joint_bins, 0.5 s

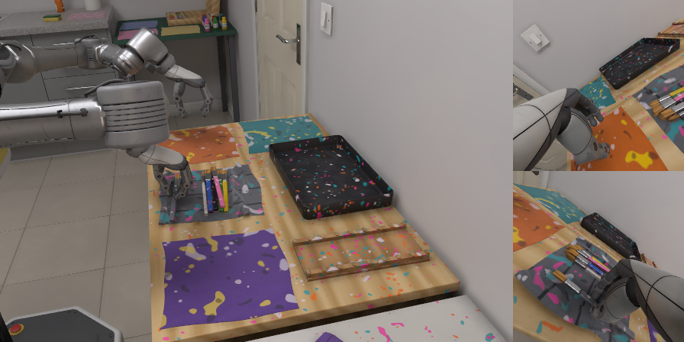R joints 89 36 -89 117 -129 84 -69, 509 -13 828, 0 0 -100, 100 -7 0, 7, tips 17 39 135, 25 63 136, 7 62 135, -11 58 131. L joints 49 67 -47 133 48 -83 73, 596 243 933, 0 -5 -100, -100 0 0, 40, tips 14 -23 134, 25 -79 135, 6 -79 135, -11 -79 131. Torso joints 633. Base. Camera 524 -1008 1427, 17 85 -49, 97 -22 -4

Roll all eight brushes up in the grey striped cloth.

133 131 132 118 136 122 115 0 128 128 128 128 128 128 128 128 128 128 128 128 128 128 128 128 128 128 128 98 128 128 128 128 128 128 128 128 128 128 128 128 128 128 128 128
